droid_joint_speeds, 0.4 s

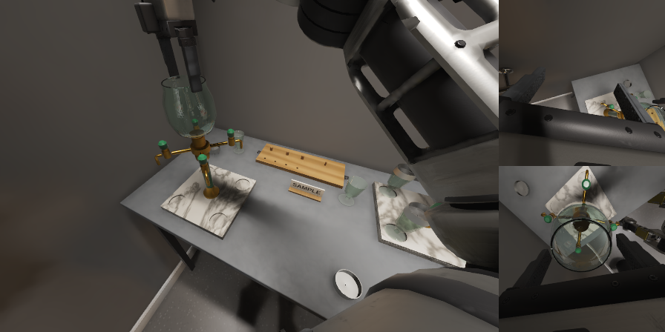R joints 120 0 -102 42 119 -105 114, 525 -31 407, 0 0 -100, -95 -32 0, 104. L joints 150 42 -107 97 94 -92 65, 473 234 546, 67 21 -71, 29 -96 0, 110. Torso joints 481. Base. Head -20 43. Camera 118 -29 510, 69 -25 -68, -35 -94 0

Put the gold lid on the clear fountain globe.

[0.23, 0.36, 0.13, 0.69, 0.16, 0.00, 0.41, 0.06, 0.00, 0.00, 0.00, 0.01, 0.00, 0.00, 0.00, 0.00, 0.002, 0.000, 0.000, 0.000, 0.00, 0.00]
